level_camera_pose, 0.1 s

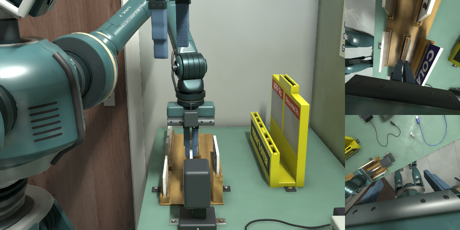R -2 97 698, 0 100 0, -29 0 -96, 110. L 34 392 959, -1 100 1, 100 1 -3, 5. Base. Camera 495, -1 30 95, 100 3 0
R499524425500600500471500404110 L509598490499600501600501497005 B500500500

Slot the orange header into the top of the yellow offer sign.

L509588490500600501600501497000
